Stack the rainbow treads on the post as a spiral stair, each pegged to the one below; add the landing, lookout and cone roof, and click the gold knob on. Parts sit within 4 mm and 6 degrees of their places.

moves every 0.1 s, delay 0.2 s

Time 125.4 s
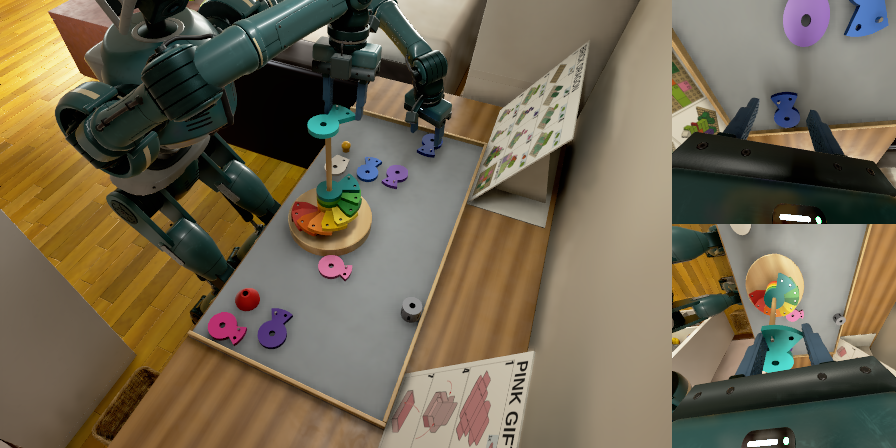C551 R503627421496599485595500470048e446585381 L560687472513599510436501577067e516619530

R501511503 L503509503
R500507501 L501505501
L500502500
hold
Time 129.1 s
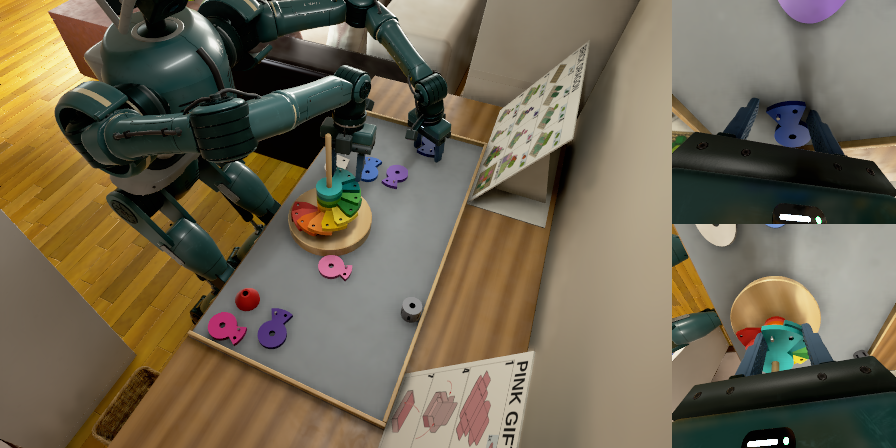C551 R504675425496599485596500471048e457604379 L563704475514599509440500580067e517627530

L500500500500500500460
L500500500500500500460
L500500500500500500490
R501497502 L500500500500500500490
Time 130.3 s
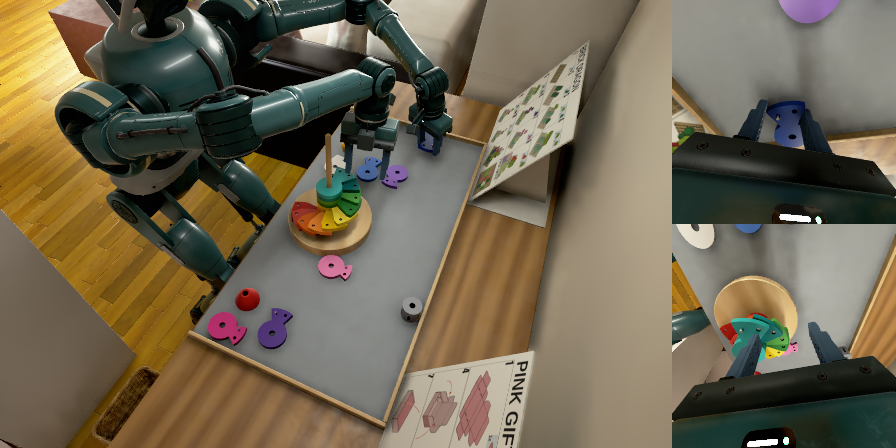C551 R517668418496599485596500473065e458604382 L563698475514599509440501580046e517625531

R520505448499493500500 L486463490500484500500e499481495
R502509449498493500500 L484462488501477500500e499479491
R484512451498493499500 L483464488501471501500
R468513454499492499500 L483467489500467501500
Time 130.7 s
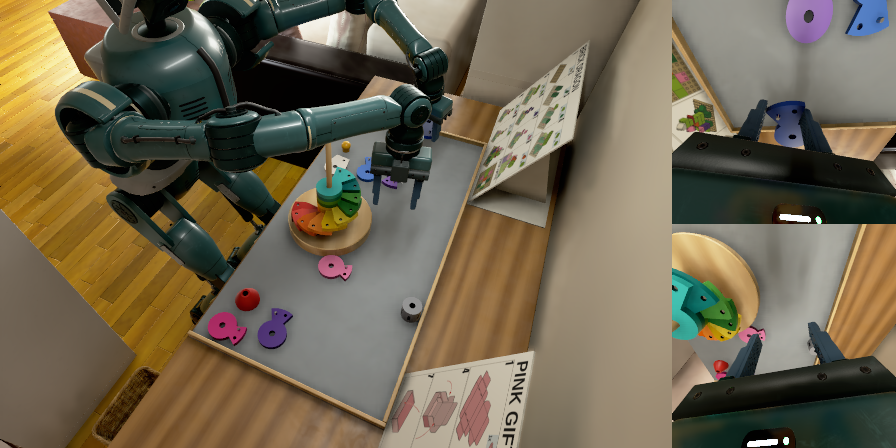C551 R529669396497599484598500482065e460611381 L558683472512599512427501568046e516619531

R456514457499491500500e461490448 L484470490500466500500
R448516462499491500500 L486472491500466500500
R443516467499491500500 L486473491500465500500
R441517469498492500500 L486474490500465500500
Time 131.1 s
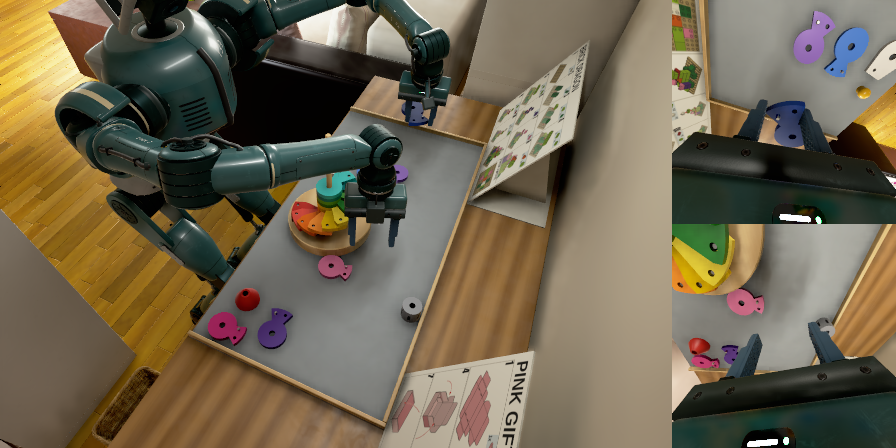C551 R513675376500598481600499495065e447609361 L550669467505599516403500525046e515612526

R441517470498493500500 L485474490500465500500e497485492
R444517472499494501500 L485474490500465500500e496484493
R447518473500496501500 L485475489500465500500e496486493
R457518478500498501500 L485476488500465500500
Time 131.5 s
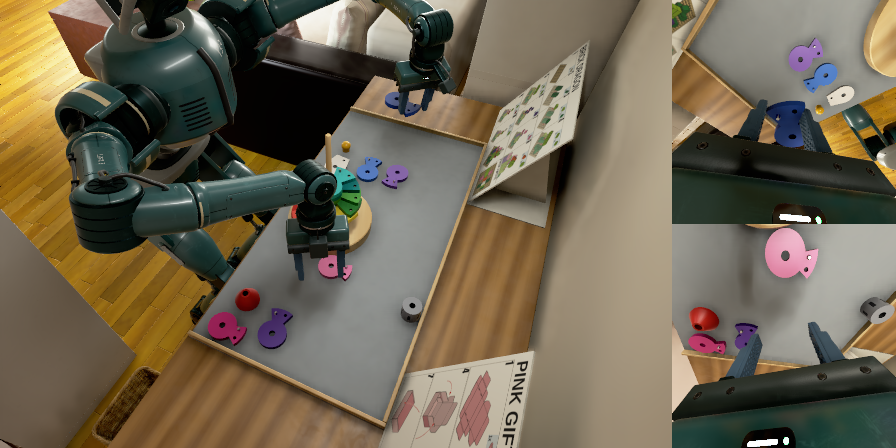C551 R487683363503598479600499507065e424608342 L544657463496599516404500472046e515606523

R470516485 L484475488500465500500
R483513492 L484476488500465500500
R493510497 L484477487500465500500
R499506499 L483477486500465500500
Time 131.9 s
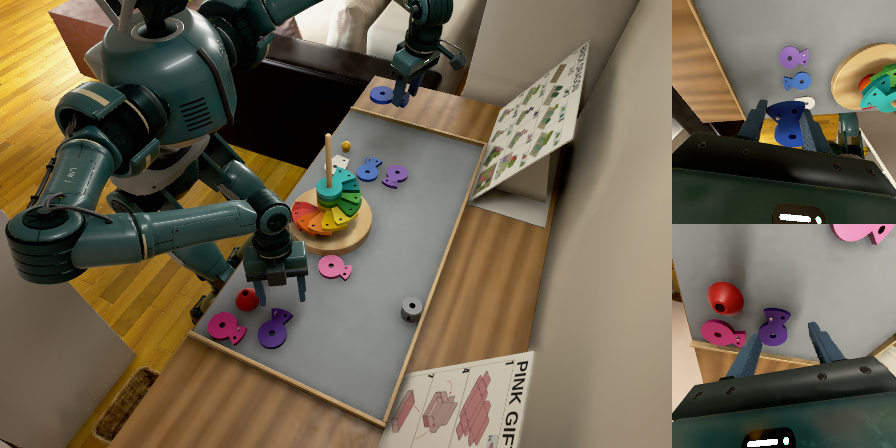C551 R471690354503598480599499510065e405613335 L537646458488599512431500427046e513600520

L482478485500465500500e492484498
L481480485499465500500e492484499
R500500500 L480481484500465500500e491485499
L480483483500465501500e491485498
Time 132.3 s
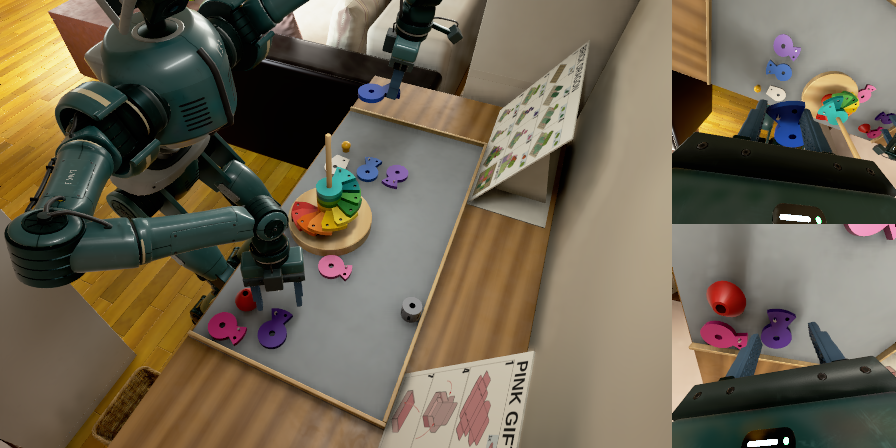C551 R470692354502598480600500510065e404614334 L529636452484599504478500402046e510594519

L479484482500465501500
L477486481500466500500
L474490479500466500500
L471493476499468500500
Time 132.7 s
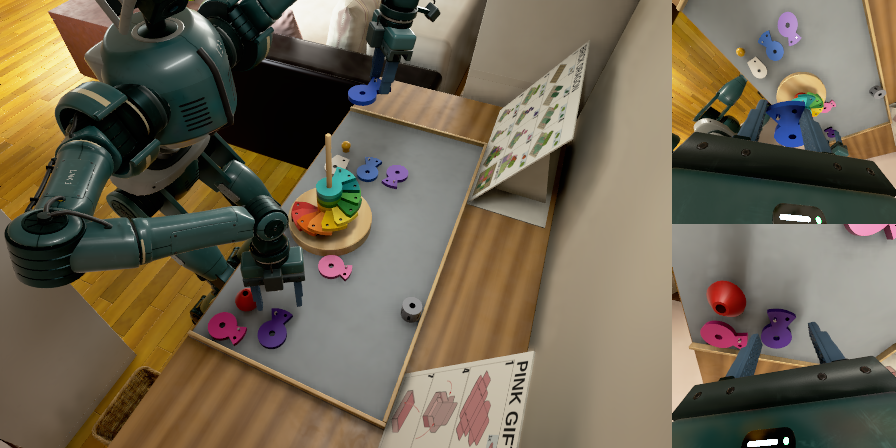C551 R470692354502598479600500510065e404614334 L520629445484599495531500405046e506588518

L468495475499473500500
L469498476500480501500
L472501478500487501500
L477504482500494500500
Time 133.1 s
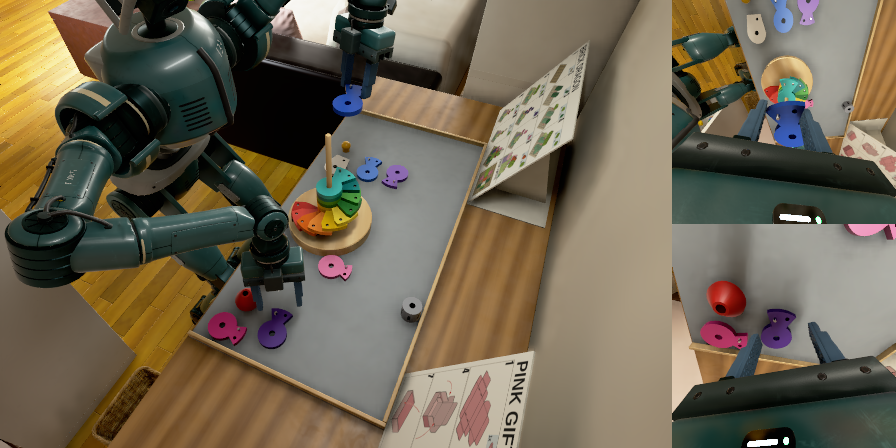C551 R470692354502598479600500510065e404614334 L506626435488599489568500427046e501580515

L484507488499498500500
L491508493
L496508497
L499507499
